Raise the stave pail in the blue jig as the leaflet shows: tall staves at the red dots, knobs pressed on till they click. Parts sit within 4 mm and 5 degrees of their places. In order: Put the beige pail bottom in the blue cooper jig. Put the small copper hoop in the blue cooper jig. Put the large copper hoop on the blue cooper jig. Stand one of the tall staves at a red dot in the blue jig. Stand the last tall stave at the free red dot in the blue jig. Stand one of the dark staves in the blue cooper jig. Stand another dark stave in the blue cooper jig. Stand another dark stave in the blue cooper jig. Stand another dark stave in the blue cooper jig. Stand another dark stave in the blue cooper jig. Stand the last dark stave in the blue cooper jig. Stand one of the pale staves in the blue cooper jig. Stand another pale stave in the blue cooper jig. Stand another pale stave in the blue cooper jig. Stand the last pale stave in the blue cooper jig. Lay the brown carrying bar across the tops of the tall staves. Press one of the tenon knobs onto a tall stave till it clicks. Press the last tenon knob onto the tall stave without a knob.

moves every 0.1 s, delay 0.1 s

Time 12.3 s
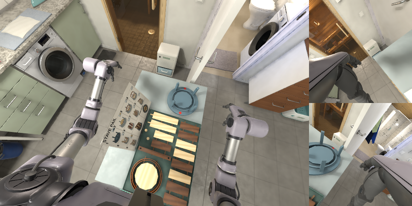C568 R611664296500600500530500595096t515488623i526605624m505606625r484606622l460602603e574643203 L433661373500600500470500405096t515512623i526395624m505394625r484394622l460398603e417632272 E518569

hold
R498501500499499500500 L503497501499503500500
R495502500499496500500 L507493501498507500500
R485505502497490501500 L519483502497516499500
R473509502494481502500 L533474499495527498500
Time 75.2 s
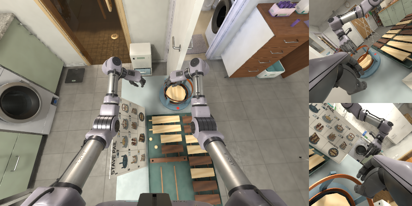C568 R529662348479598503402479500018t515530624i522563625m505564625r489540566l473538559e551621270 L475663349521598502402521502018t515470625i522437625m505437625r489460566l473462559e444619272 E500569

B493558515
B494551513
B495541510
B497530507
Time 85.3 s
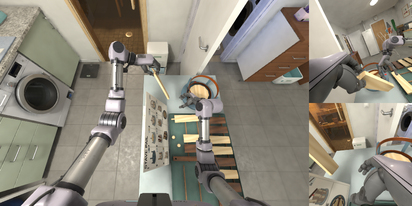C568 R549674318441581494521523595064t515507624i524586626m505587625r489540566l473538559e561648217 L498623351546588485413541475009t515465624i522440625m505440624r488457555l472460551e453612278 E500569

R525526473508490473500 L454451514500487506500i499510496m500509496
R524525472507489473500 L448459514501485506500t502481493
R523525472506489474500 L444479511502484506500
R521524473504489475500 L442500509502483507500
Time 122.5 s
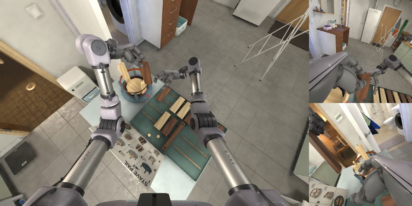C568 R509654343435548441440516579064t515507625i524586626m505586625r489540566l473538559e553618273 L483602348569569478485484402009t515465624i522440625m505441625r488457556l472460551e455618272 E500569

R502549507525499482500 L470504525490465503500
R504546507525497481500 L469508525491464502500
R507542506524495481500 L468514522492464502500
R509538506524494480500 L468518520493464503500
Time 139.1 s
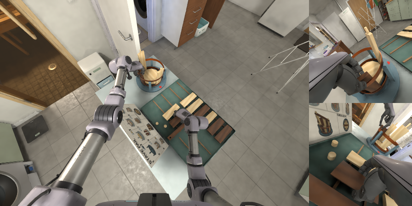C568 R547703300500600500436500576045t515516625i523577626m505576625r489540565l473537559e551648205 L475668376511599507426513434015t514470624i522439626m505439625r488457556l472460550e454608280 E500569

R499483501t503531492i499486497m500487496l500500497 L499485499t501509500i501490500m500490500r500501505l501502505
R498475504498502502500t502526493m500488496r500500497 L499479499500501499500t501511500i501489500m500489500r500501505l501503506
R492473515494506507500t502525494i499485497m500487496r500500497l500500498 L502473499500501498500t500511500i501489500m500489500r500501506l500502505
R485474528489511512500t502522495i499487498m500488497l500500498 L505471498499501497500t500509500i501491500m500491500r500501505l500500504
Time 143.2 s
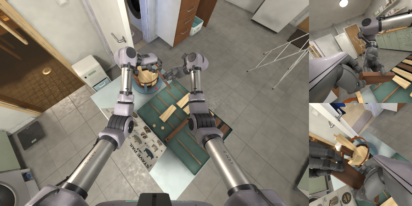C568 R517647351420537453488568573043t515517624i523576626m505576625r488543556l472540551e555617275 L506635359541591497420535452009t515465624i522441625m505441625r488459559l473463554e467616276 E500569

Lt502484495i499509497l500499498 B556473434
Lt502485495i499508497m500507497r500499498 B554474436
Ll500499499 B548477443
Lt502485495m500506497r500499499l500499499 B539482453
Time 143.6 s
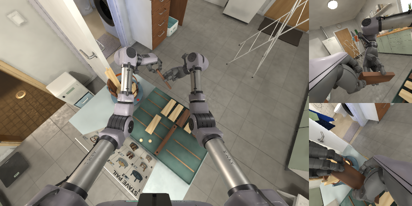C568 R517647351420537453488568573043t515517624i523576626m505576625r488543556l472540551e555617275 L506634359541591497420535452010t515466624i521441625m505441625r488458556l473462552e467616275 E500569

B528487466
Ll500499499 B513494484
hold
Lt502484494m500507497
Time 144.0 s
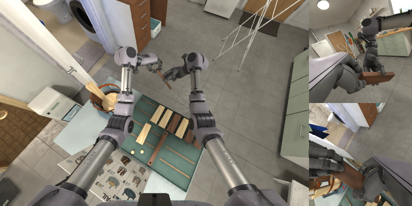C568 R517647351420537452488568573043t515517624i523576626m505576625r488543556l472540551e552617274 L506635359541591497419535452010t515466624i522441625m505441625r488457556l472460551e464616272 E500569

L499500499500499500500
Lt502483494i499509497
Lm500508497
Lt503483494
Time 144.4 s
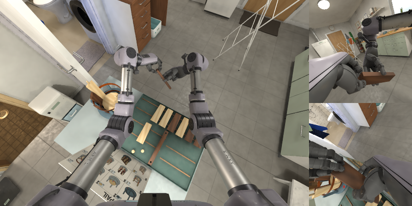C568 R517647351420537452488568573043t515517624i523576625m505576625r488543556l472540551e552617274 L506635359541591498420534451009t515465624i522441625m505441625r488457556l472460551e465616272 E500569

L500500500
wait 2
R500498500t501512498i500494499 L500498500
R500496500t500505499i500497499m500497499 L500496500
Rt500499500i500501500m500501500
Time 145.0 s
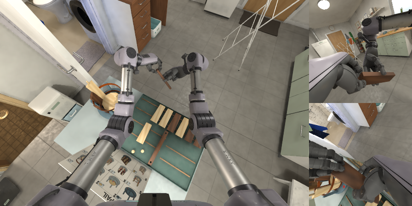C568 R517646351420537452488568573044t515517624i523576625m505576625r488543556l472540551e552617274 L506634359541591498420535451009t515465624i522441625m505441625r488457556l472460551e465616272 E500569

hold
Ri500501500m500501500
R501499501t500499500i500501500m500501500
R506497504t500498500i500502500m500502500 Lt502484495m500507497
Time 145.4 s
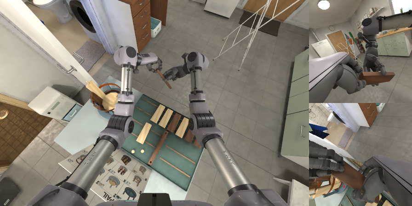C568 R517646351420537452488568573047t515516624i523578625m505577625r488543556l472540551e552617274 L506634359541591498420535451009t515465624i522441625m505441625r488457556l472460551e465616272 E500569

R513495507t500495500i500505500m500505500r500499501l500499501 L499500500
R519495509502499499500t500492500i501508500m500508500r500499505l500499504 L493499502498498503500
R520500507505496499500m500507500r500497506l500499504 L483498504496495507500
R515515496510491498500r500498507l500499505 L464497508492488514500
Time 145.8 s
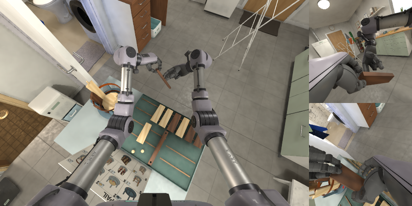C568 R523644354421538452488566574060t515510624i524585626m505584625r488542559l473539553e556613277 L504634359538592497420531449009t515465624i522441625m505441625r488457556l472460551e464615273 E500569

R508531482516487496500i500501500r500499505l500499505 L447498511489481521500t501485495i499508497m500506497
R502542471520484494500 L435499510488475524500t501486495
R500543467521482494500r500500502 L432502507488471524500
R501542465521481494500l500500501 L432503504490469523500
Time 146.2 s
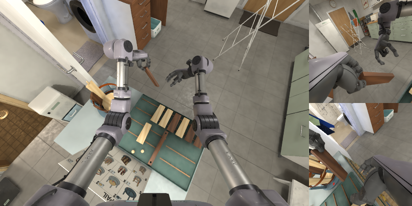C568 R526658346434555449476549584065t515507624i524587625m505587625r489540565l473538559e556624267 L480634363513599489434501425010t515465624i522441625m505441625r488457556l472460551e461612276 E500569

R503542463522481493500 L433504501491468523500t502484494i499509497m500507497
R504539460522481493500 L433503497493468523500t502483494
R505535459521481493500 L434501495495468523500
R506532458522480492500 L434498492497468524500i499510497
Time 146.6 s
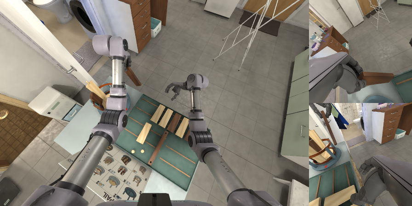C568 R529675330454576454456525586065t515507624i524587625m505587625r489540566l473538559e553638249 L451635362489597478478476405009t515465624i522441625m505441625r488457556l472460551e457612277 E500569

R506528459521480492500 L436496489499469524500
R508524458521480491500 L438494486501470526500
R510522457521480490500 L441493485502471527500
R511517456520480489500 L453497487503477523500
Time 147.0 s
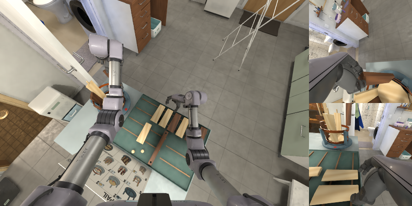C568 R533687313476593472434506575065t515507624i524587625m505587625r489540566l473538559e551646228 L424632357469590468530477407009t515465624i522441626m505441625r488457556l472460551e453613277 E500569

R511513458519481489500 L466505491503483518500t502485495i499509497
R511509461517482490500 L480519496502490511500
R511506466514485491500 L491532499
R507503479509490494500 L497538502500500502500
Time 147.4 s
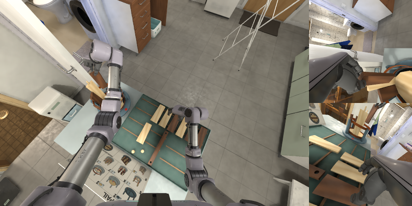C568 R538692297495600494417500556065t515507624i524587625m505587625r489540566l473538559e549648209 L411637354459583463553489416009t515465624i522441626m505441625r488457556l472460551e451616275 E500569

R503501490504495497500 L497538505
R501500498 L495538505501500501500m500506498
L494534505502500501500
R500500500500500500500 L496524502
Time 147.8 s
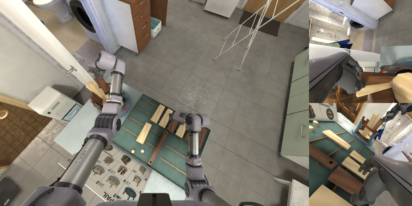C568 R539693293500600500413500550065t515507624i524587625m505587625r489540566l473538559e549648205 L409652356457583463553490416010t515465624i522441626m505441625r488457556l472460551e449618273 E500569

L497514501t502486495
L499505501501501500500
hold
hold
